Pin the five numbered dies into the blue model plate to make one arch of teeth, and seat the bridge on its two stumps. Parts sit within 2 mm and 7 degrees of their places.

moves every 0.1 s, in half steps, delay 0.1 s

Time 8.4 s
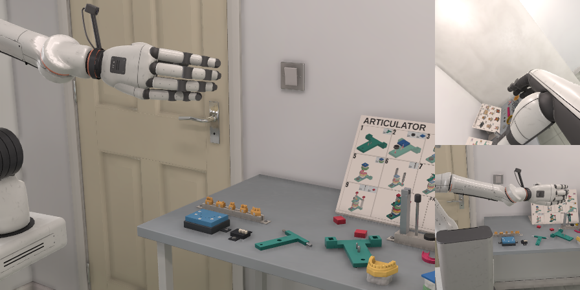C515 R487554623590517540542494409136t521485675i530648677m506649678r482650673l460647646e326532675

hold
B496497500
B487488500
R501500497 B475478500
B465470500
B460466500
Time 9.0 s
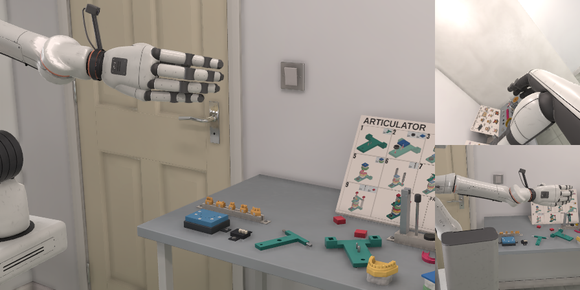C515 R489554615590517540541494409136t521484675i530648677m506649678r482650673l460647646e327532669

B463468500
B470474500
B481483500
hold
hold
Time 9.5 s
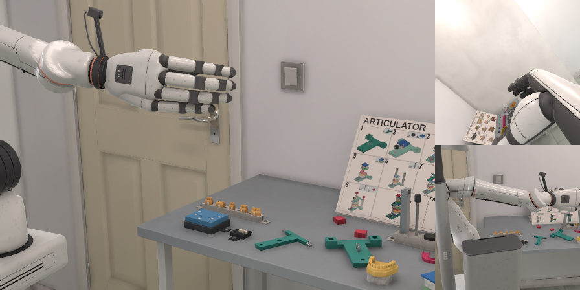C515 R494554593590517541542495409136t521484675i530649677m506649678r482650673l460647646e333532646

hold
hold
hold
hold
hold
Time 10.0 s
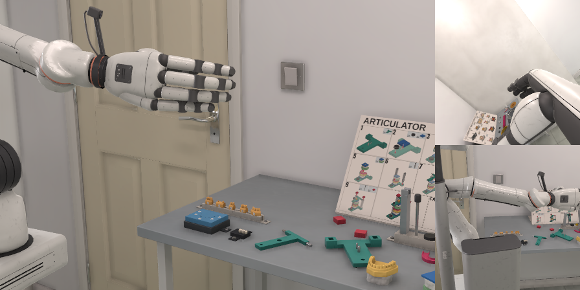C515 R494554594590517540542494409136t521484675i530649677m506649678r482650673l460647646e333532646

hold
Ri499500500m500496500
Ri497500500m500472496r500482502l500495503
Ri494500500m501433475r500445491l503462510
Ri493500499m503425442r502415453l509422491
Rm503451438r504433430l510419448
Rm502484460r502474441l505455435
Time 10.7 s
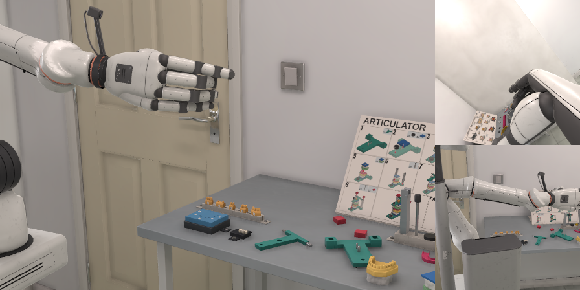C515 R494554594590517540542495409107t521484675i524647677m507578647r483585657l465599654e333532646

Rr501497470l500493458
Rm500500495l499504486
Rt500501500i500501500m500500498r500499496l501501493
R501502506497498499500t500506501i500495500
R502506512494494501500t500511501i500490500
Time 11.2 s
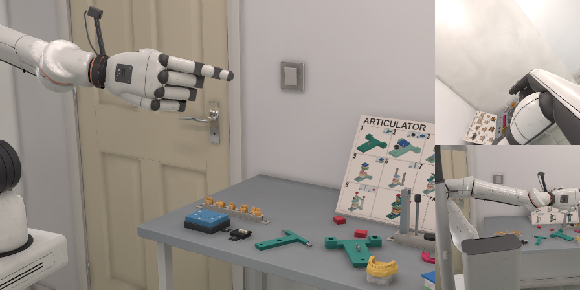C515 R494554594590517540542494409097t522485675i522643678m509562606r485557595l469556587e333532646

R504512523488488502500t500515501i500488500
R506518531483482503500t500513500i500489500
R506522540480478504500t500512500i500488500
R507526546477474504500t500512500i500489500
R508526548474474503500t500512500i500489500
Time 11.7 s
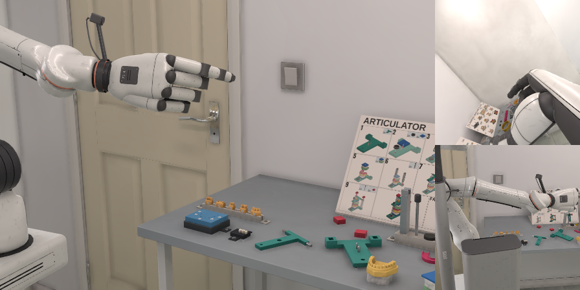C515 R495558601584524549553484417068t522505677i522625678m509562606r486557594l470555585e335531645

R508528548474472503500t500511500i500488493
R508526551475472505500t500509497i500488487
R509526550475472505500t500509491i502489480
R509524550475472505500t501510483i502490486
R508524551474474503500t500506487i501491493
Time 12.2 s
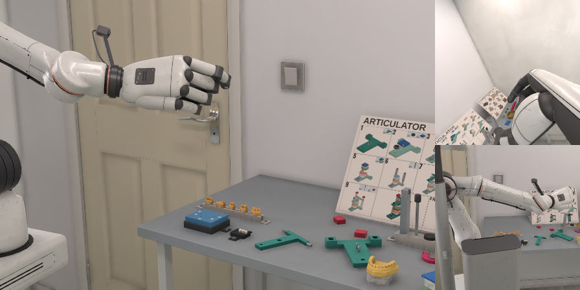C515 R496566615569540560572468438039t522523673i523603663m509562606r486557594l470555585e340528642

R508526551474474503500t500504491i500497499
R509526552475472505500t501505494i500497500
R510524551473472506500t501504495
R509524552473472506500t501503497
R509526552474472503500t500502499
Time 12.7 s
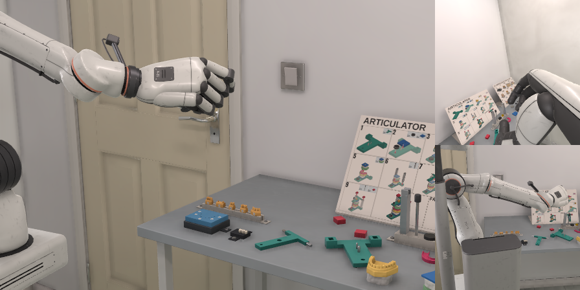C515 R497574629552558563585460466024t523533655i524595657m509562606r486557594l470555585e346526637

R510526554474474503500t500504500
R510526554475474505500i500498499m500500499r500501499
R508524555475474505500t500501500i500500499m500499500
R508526555474472503500t501501500m500500501
R508526555474472503500t501501500i500501500m500500501
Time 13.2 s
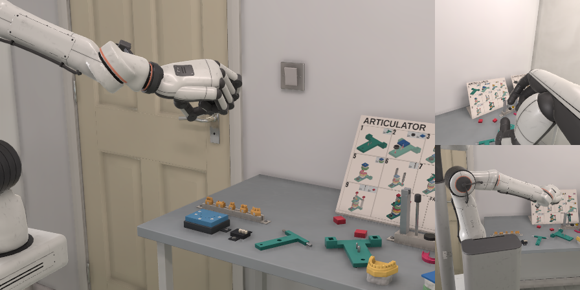C515 R499582643535574557591459498020t523537655i524594656m509562605r486557594l470555585e352524631

R510526554475474505500
R508524555475474505500t500501500
R508524555474474503500
R508526555474474503500
R507526558474474503500
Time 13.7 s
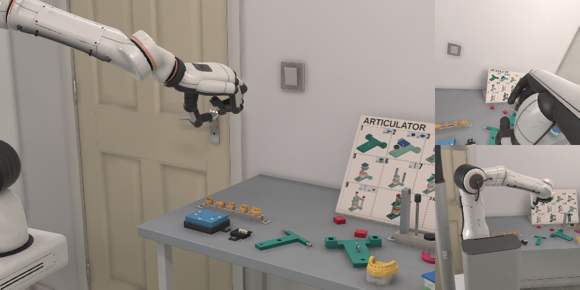C515 R500591657519588543589466531019t524538655i524595656m509562606r486557594l470555585e361522627

R506526556477474504500
R506526556477474504500
R506528556477474504500
R506526556474474503500
R506526556474474503500
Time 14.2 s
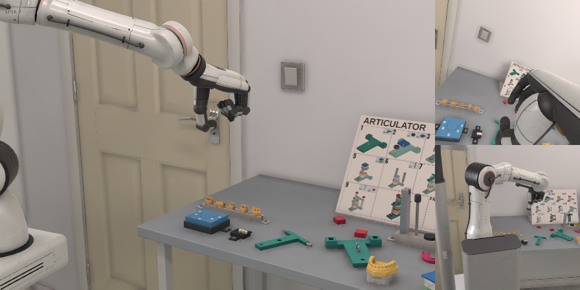C515 R501599672507597524578480559019t524538655i524595656m509562606r486557594l470555585e374522626

R505524554477476504500
R503524546480480502500
R502518536487484501500
R500512525491488500500
R501504513496494500500
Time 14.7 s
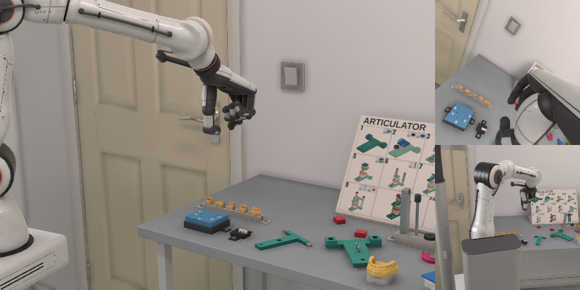C515 R502606684501600504565496576019t524538655i524595656m509562606r486557594l470555585e386523630

R498500505498498501500
hold
hold
hold
hold
hold
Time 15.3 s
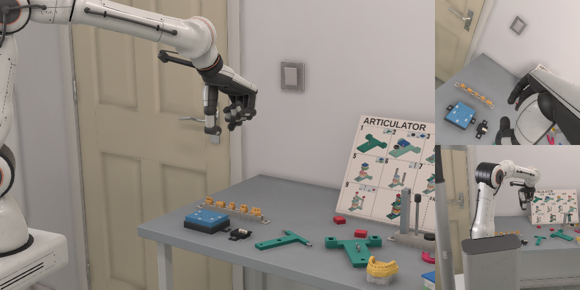C515 R502607686501600501562499578019t524538655i524595656m509562606r486557594l470555585e388524631

R497498499
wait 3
R497502499
R497512499e497514499
R500526500e500530500
R500538500e500540500
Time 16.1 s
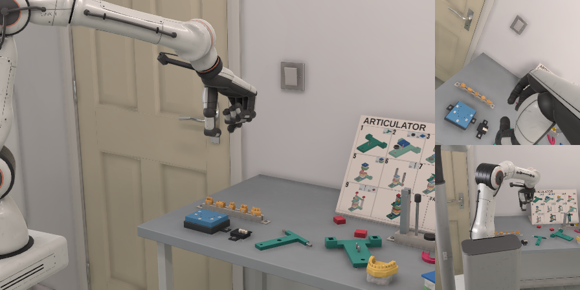C515 R502609686501600501562499578019t524538655i524595656m509562606r486557594l470555585e387525630

R497544499e500542500
R497552499e500544500
R500546500e500542500
R500542500e500542500
R497538499e497542499
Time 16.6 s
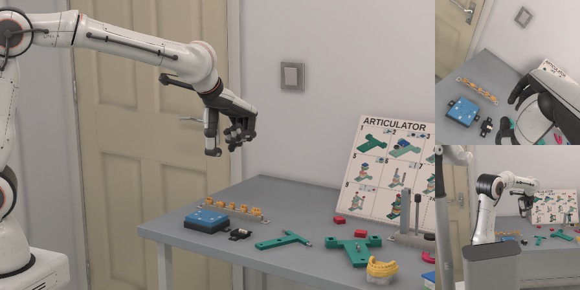C515 R502622686501600501563499578019t524538655i524595656m509562606r486557594l470555585e388536631

R497540499e497542499
R499540498e500542500
R499540498e500542500
R500542500e500542500
R498540501e498542501
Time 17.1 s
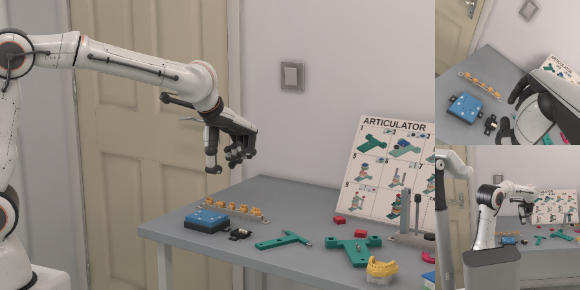C515 R502633686501600501562499578019t524538655i524595656m509562606r486557594l470555585e388547631

R497540499e497540499
R497538499e497540499
R499540498e500542500
R500534500e497542499
R500524500e497538499
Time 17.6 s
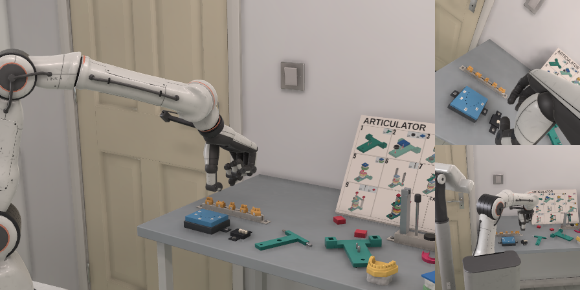C515 R502644686501600501562499578019t524538655i524595656m509562606r486557594l470555585e388559631

Re497520499
R497500499
hold
hold
hold
R498506513t500501500i500499500
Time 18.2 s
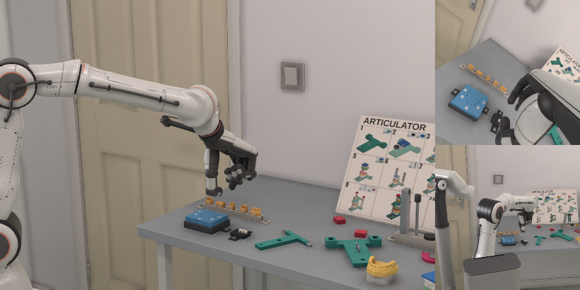C515 R502646686501600501562499578019t524538655i524595656m509562606r486557594l470555585e387563630

R496512530t500504500i500496500
R491520551i500495500
R491528567t500504500i500495500
R489536584
R489538595501500497500t500502500i500498500
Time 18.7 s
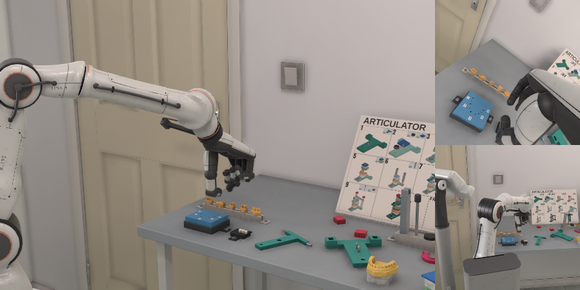C515 R501651696500600501562499578013t524542655i524591656m509561606r486557594l470555585e390564633

R488538598t500497500i500499500
R488538598t500501499i500496499m500500498r500500499l500500499
R490534588t500501500i500499500m500501500r500500501l501500500
R489532579t500503499i500497499m500501500r500500499
R493522557t500501500i500501500r500500501l500500501
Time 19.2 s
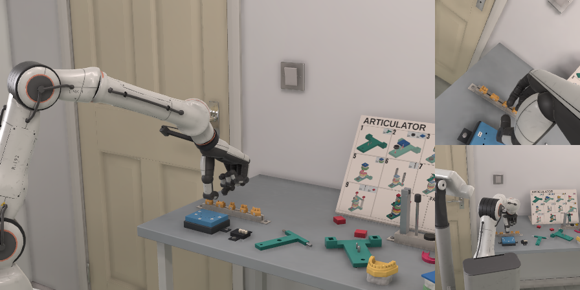C515 R498661721500600500562500578010t524544654i525588656m509561604r486557593l470555584e396567642

R495512537m500500501
R498504517
hold
R499498498i500499500
hold
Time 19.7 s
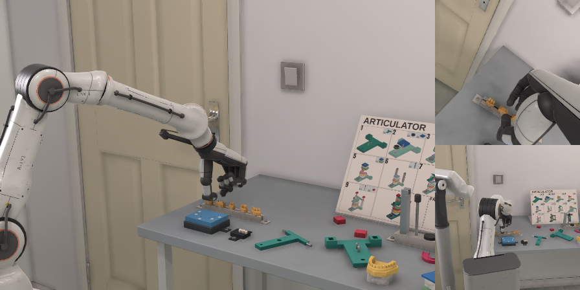C515 R497665731501600501562499578010t524545654i525589656m509562606r486557594l469555585e399569646

hold
hold
hold
R498498497
hold
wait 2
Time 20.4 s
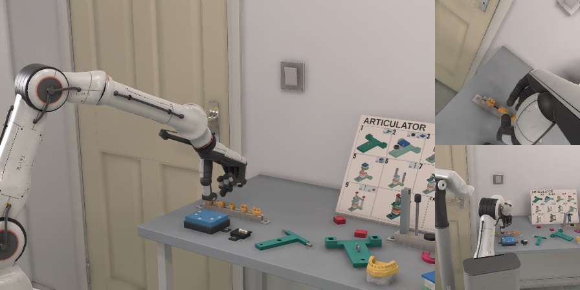C515 R497665730501600501562498578009t524545654i525589656m509562606r486557594l469555585e399569645

R506502506t500501500i500499500r500500499l501500499
R511506512t500503499i500497499m500500497r500500497l501501498
R510514513t500501500i500499500m500500499r500500499l501500500
R507518508t500502499i500497499m500500499r500500499l500500499
R502522503501500497500t500499501i500501501m500500502r500500501l500500501
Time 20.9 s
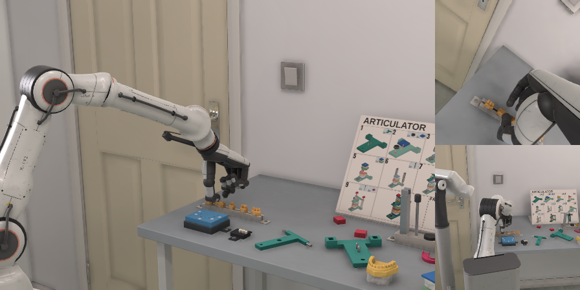C515 R499667733501600501562499578007t524546654i525587656m509562604r486557593l470556584e401570647

R500520500r500500501
R497512499t500499501
hold
hold
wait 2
Rt500503500i500497500
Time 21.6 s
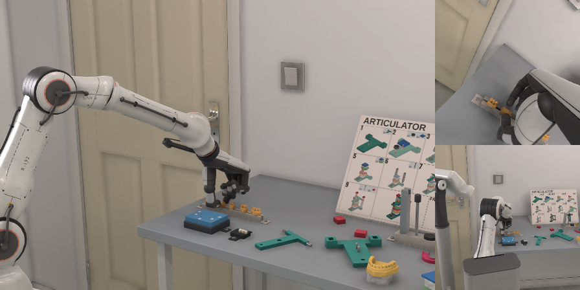C515 R500671733502600501562498578008t524546655i525588657m509562605r486557594l469556584e402571648

Rt500505500i500494500
Rt500505500
Rt500499500i501494500
R499498498i501494500
Ri501494500
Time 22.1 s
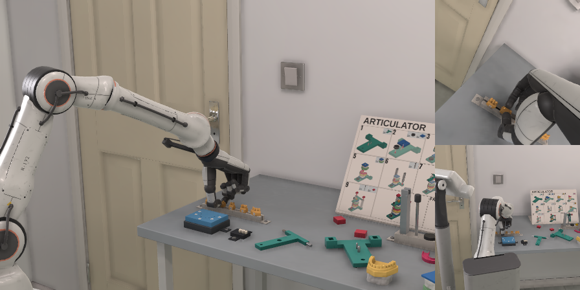C515 R500671733502600501562498578002t524549655i526581657m509562605r486557594l469556584e402571648

Rt500501500i500499499
Rt500504498i500498497m500500498r500500498l501500499
Rt501506498i501497497m500499495r500500496l501500496
Rt501504498r500500496
Rt500504499m500500495r500500496l501501496
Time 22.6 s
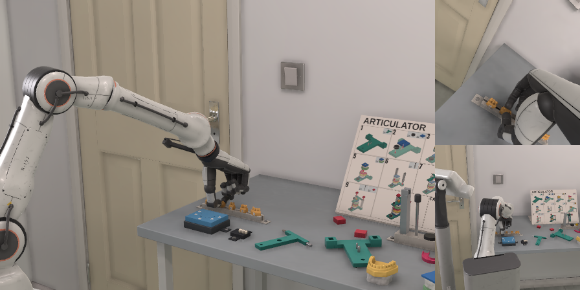C515 R500671733502600501562498578000t525549654i526579657m509561602r486557591l470556582e402571648

Rm500500496r500500496l501501497
Rm500500496r500501496l500501497
Rm500501497l500501497
hold
R499496498m500501498r499502498
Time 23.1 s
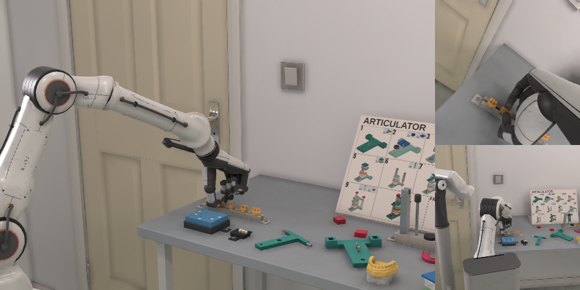C515 R500671733502600501562498578000t525549655i527579657m509562596r486558585l470558577e402571648

R499490498
R499484498
R499478498
R497474499t501505498i500495498m500501499r500501499l500500499
R497472499t501506498m500501498r500501498l500501498
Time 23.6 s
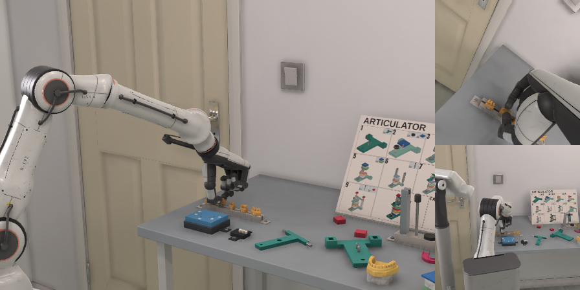C515 R500668733502600501562497578000t524549655i527579656m509562594r486559584l469558576e402570648

R499474498m500501497r500501497l500501498
R499482498
Rt501506497m500500497r500501498l500501498
hold
hold
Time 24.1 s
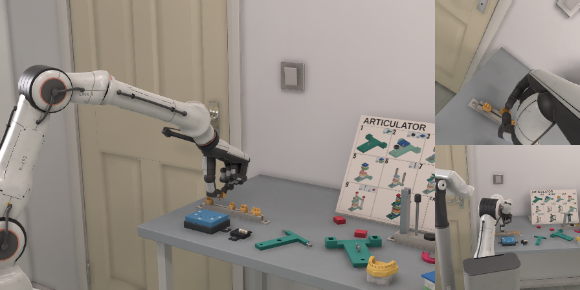C515 R500664733502600501562498578001t524549655i526579657m509564590r486561580l468559573e400570647

R497490490500492500500
R496482480502484499500
R495480475501474497500
R495484475501468497500
R495486475501464497500
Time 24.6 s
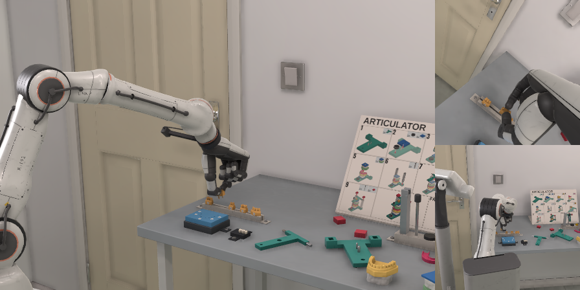C515 R499661729504600502550497586001t524549655i526579657m509563589r486561580l468560572e400569645

R496488472501464497500
R496490472501464497500
R494492473502464499500
R494492473500464500500
R494496473499464498500
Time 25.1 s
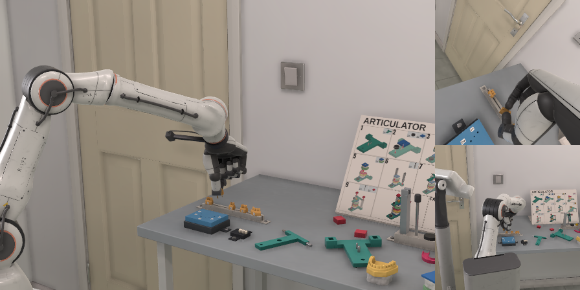C515 R498658723507600504518495598001t524549655i526579657m509563589r486561580l468560572e403570642

R494498473499464498500
R495500471500464500500
R495500471500464500500
R495500471499464498500
R496498472499464498500
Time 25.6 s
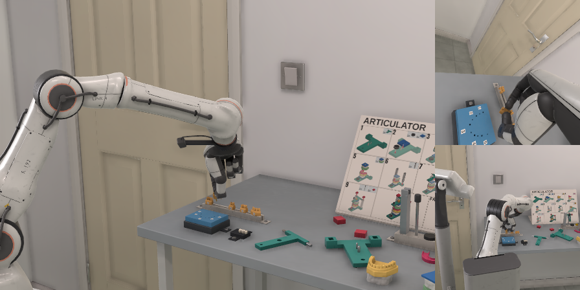C515 R497658715508599507484495599001t524549655i526579657m509563589r486561580l468560572e409572642

R494500473499464498500
R495502471499464498500
R493500472499464498500
R494502473499464498500
R494504473499464498500
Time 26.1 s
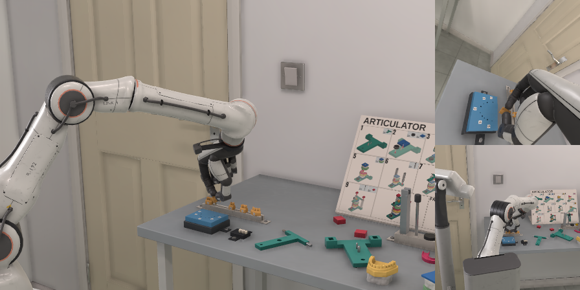C515 R496658708510599510452496588001t524549655i526579657m509563589r486561580l468560572e415575642

R496512472498466501500
R495518475498468501500
R496524484497480499500
R496524493
R496514497498498501500
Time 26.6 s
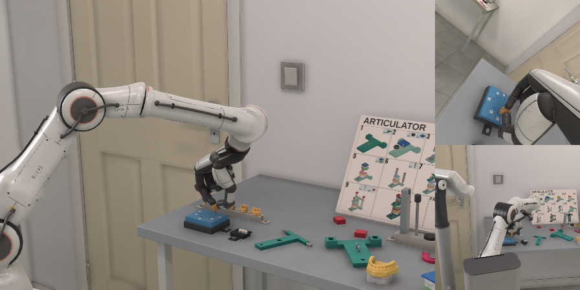C515 R496662703509599512431497573001t524549655i526579657m509563589r486561580l468560572e420579643

hold
hold
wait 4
R498498501
hold
R497498499
